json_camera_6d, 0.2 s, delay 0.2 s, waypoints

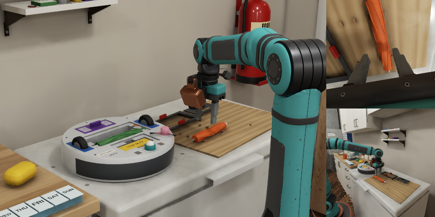R 140 31 1772, -2 95 32, 77 22 -60, 47. Camera 684, 1 -94 -33
{"arm": {"position": [0.140, 0.031, 1.772], "rotation": [0.637, -0.241, 0.733, 0.771, 0.218, -0.598], "gripper": 0.047}}

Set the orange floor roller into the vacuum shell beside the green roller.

{"arm": {"position": [0.155, 0.044, 1.785], "rotation": [0.636, -0.249, 0.730, 0.772, 0.216, -0.599], "gripper": 0.047}}
